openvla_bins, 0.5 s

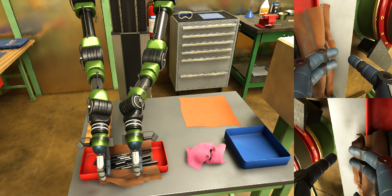R -152 271 774, 9 99 13, -4 -13 99, 20, tips 0 -19 145, 12 18 146, -12 18 146. L -34 259 782, 9 99 13, 5 12 -99, 17, tips 0 17 145, 12 -16 146, -12 -17 146. Base. Camera 1560, -4 -84 -54

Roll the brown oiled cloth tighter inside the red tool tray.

100 103 141 118 135 127 22 128 131 127 128 125 127 128 125 127 153 101 139 118 130 126 18 128 124 127 128 132 128 128 131 127 128 128 128
